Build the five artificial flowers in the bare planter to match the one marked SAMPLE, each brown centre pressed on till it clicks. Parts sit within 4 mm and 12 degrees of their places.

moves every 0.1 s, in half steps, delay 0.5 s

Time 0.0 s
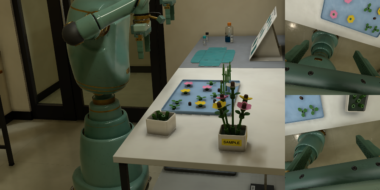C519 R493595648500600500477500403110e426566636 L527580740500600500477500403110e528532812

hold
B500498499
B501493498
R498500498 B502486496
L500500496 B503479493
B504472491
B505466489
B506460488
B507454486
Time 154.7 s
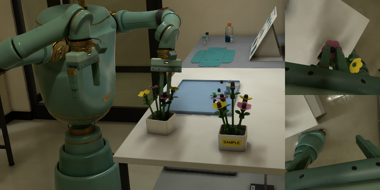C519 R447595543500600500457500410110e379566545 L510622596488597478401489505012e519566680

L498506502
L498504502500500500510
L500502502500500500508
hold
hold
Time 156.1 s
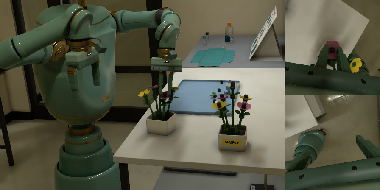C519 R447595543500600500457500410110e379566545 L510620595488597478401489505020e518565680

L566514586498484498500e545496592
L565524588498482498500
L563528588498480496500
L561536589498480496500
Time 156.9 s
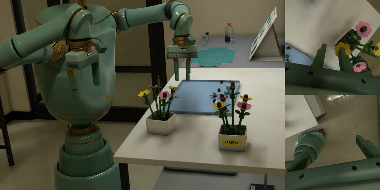C519 R447595543500600500457500410110e379566545 L531618620497596473401493487030e531561707

L556548585497480494500
L556552585497480494500
L554552583498480496500e490522569
L554556581500482496500
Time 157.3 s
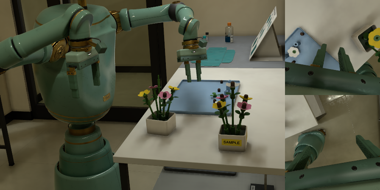C519 R447595543500600500457500410110e379566545 L544627639504595470404495471030e535566726

L552558577500484496500
L542554566500486496500
L533552555500488496500
L521544536500492498500
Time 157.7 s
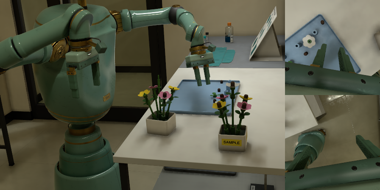C519 R447595544500600500457500410110e379566545 L556638657512595470409497458030e534572742

L512536521500494498500
L507522509
L502508502
hold
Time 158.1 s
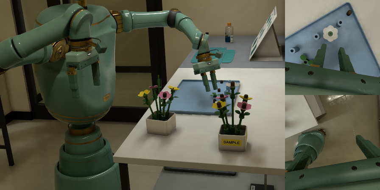C519 R447595544500600500457500410110e379566545 L565650671517594471414500449030e531578752

hold
hold
L498508500
L500518502
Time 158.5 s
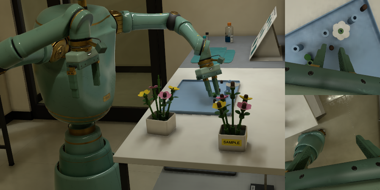C519 R447595543500600500457500410110e379566545 L567655674519594471416500446030e531580753

L500526502
L500528500
L500520500
L500508500
hold
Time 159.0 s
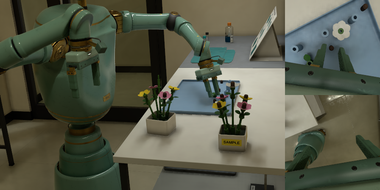C519 R447595543500600500457500410110e379566545 L567657674519594472416500446030e531582752

hold
L498500502500500500470
hold
hold
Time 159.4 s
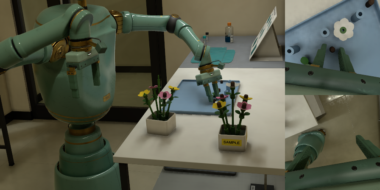C519 R447595543500600500457500410110e379566545 L567661674519594472416500446030e531584752

L500498500
hold
hold
L500488500
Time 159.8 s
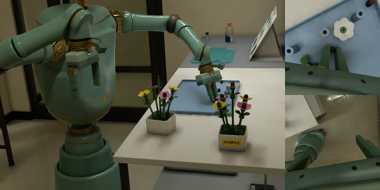C519 R447595543500600500457500410110e379566545 L567662674519594471416500446013e531584752

L498474500
L493460495
L486452483498498504500
L473442466499498506500
L461434453499496508500e510462477
L452430440499496510500e513456463
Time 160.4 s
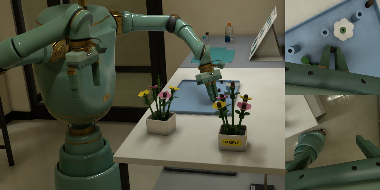C519 R447595543500600500457500410110e379566545 L567660674519594471416500446012e531583752

L445430431499496512500
L443434427497494512500
L441436425497494512500
L439440425497494514500
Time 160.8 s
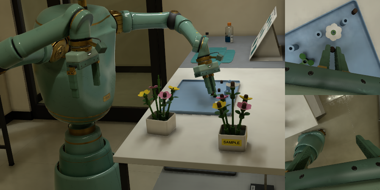C519 R447595543500600500457500410110e379566545 L562647667516594471417497445012e532577750

L436442422497494514500
L436444420495494513500
L436448422495494513500
L434454420495494513500
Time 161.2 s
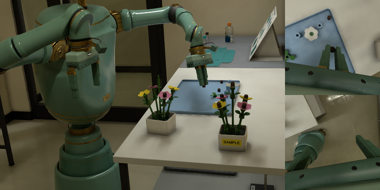C519 R447595543500600500457500410110e379566545 L551633652509595470420489441012e534568739

L434460420497496510500
L439472429497496508500
L446484439497496506500
L460502458496498504500
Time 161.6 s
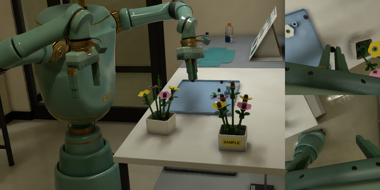C519 R447595543500600500457500410110e379566545 L539622637503595468424481438012e535563728

L471514473e494502474
L485514489498500502500e497500486
L494506497e500502498
hold
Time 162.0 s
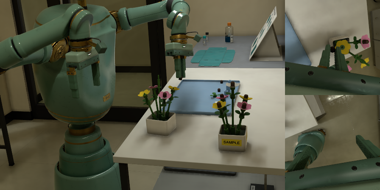C519 R447595543500600500457500410110e379566545 L526615621497594466428475436012e532558713

hold
hold
L498510500
L496518498502500498500
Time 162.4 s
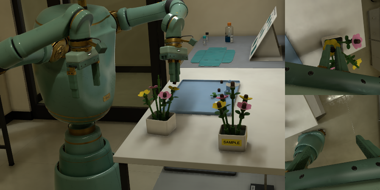C519 R447595543500600500457500410110e379566545 L521617616495594465429473436012e531558706

L496518496
L496512498
L496510500
L496508500
L498504500
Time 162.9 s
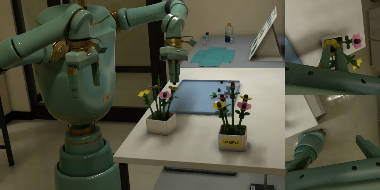C519 R447595543500600500457500410110e379566545 L520618616495594465428472436012e531559706

hold
hold
L498506500
L498510498
